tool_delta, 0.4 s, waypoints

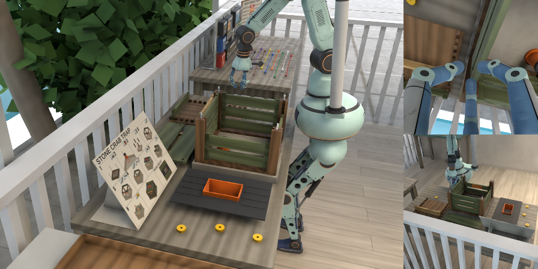R 205 667 1773, -2 100 7, -51 5 -86, 24, tips 0 -20 147, 17 10 146, -17 11 147. Base. Camera 951, 1 47 88, 100 -3 0

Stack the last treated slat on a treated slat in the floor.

R350474517496494544500t500500500i499500500m500500500
